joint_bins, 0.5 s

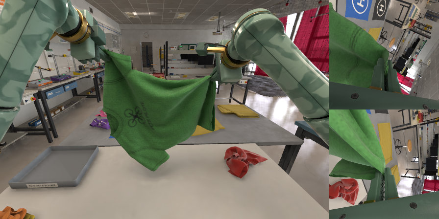R joints 102 29 -49 89 81 -114 -12, 664 -201 484, 85 0 -53, 53 0 85, 4. L joints 103 17 -35 81 77 -115 -17, 667 156 551, 87 -16 -46, 48 8 88, 3. Torso joints 290. Base. Head -3 22. Camera 179 -5 563, 93 -5 -38, -5 -100 0

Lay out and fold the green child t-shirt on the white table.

125 128 128 123 123 135 121 14 134 122 120 121 109 134 124 8 128 128 128 128 128 128
